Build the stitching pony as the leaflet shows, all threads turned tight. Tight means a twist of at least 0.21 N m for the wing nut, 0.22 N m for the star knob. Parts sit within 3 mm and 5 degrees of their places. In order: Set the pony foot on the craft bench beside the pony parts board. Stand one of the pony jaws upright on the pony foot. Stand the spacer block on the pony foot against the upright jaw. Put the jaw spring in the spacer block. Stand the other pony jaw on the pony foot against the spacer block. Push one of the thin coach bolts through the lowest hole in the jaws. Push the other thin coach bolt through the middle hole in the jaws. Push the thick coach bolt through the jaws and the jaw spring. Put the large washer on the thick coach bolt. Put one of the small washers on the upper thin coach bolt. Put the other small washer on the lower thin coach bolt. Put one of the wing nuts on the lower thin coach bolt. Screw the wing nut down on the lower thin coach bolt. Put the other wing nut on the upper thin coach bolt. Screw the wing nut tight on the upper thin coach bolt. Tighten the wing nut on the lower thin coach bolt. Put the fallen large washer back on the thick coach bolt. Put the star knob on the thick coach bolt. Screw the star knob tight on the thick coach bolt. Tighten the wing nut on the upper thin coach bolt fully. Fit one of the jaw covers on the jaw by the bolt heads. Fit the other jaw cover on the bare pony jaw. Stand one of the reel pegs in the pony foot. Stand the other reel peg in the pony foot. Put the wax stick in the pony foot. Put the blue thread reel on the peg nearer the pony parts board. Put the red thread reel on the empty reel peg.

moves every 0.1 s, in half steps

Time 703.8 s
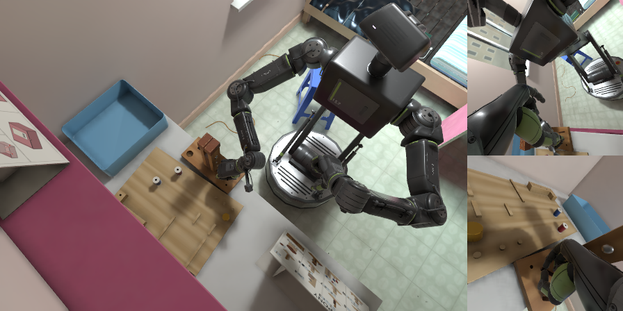C569 R496805343500600501400500503000t517535606i519553608m507545564r490542558l478541552e510754418 L568719321466593509473500404046t515495624i515412625m507457574r490460566l479461559e639707291

hold
R503480495e497486489
R508462486
R521460470500494500500
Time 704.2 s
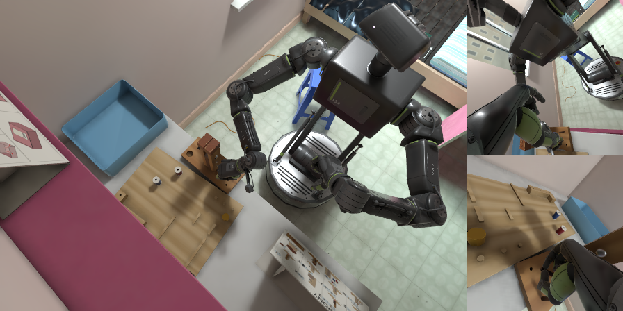C569 R497800340500600500400500502000t517535606i519553608m507545564r490542558l478541552e509752416 L567719321466594509473500404046t515495624i515412625m507457574r490460566l479461559e639707291

R536468456500490500500
R546482441502484501500
R557496431502480501500
R560506428500478500500
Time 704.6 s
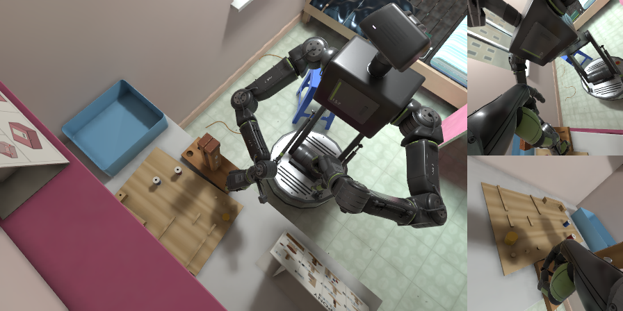C569 R507798327500600502401500490000t517535606i519553608m507545564r490542558l478541552e513751405 L568719321466594509473500404046t515495624i515412625m507457574r490460566l479461559e639707291

R558510427500478500500e536496440
R557518429500480500500e540496440
R555526430499482502500
R554532431499480502500
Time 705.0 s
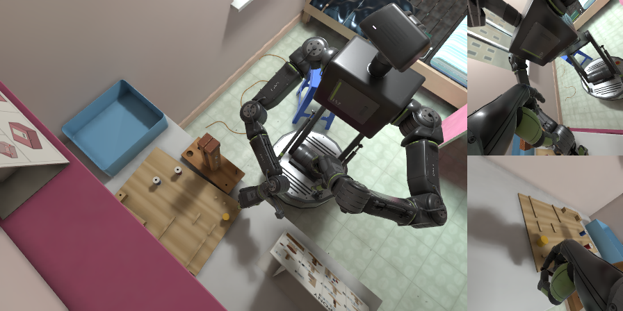C569 R519803310500600502403500475000t517535606i519553608m507545564r490542558l478541552e522751392 L568719321466594509473500404046t515495624i515412625m507457574r490460566l479461559e639707291

R552536435498482499500
R543538446498486499500
R532540463500488500500
R517536482
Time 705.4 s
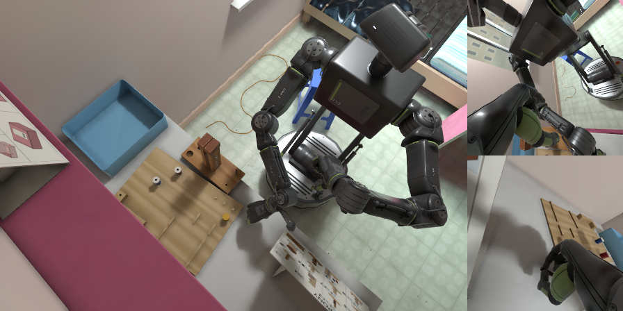C569 R527812300500600503406501465000t517535606i519553608m507545564r490542558l478541552e533753383 L568719320466593509473500404046t515495624i515412625m507457574r490460566l479461559e639707291

R505530496
R499516502
hold
hold
Rt501502499r500501500
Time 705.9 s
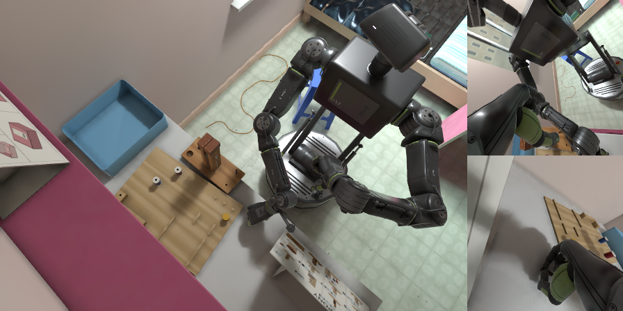C569 R527815299500600502406501465000t517535606i519553608m507545564r490542558l478541552e535755382 L568719321466593509473500404046t515495624i515412625m507457574r490460566l479461559e639707291

hold
hold
R500498504
hold
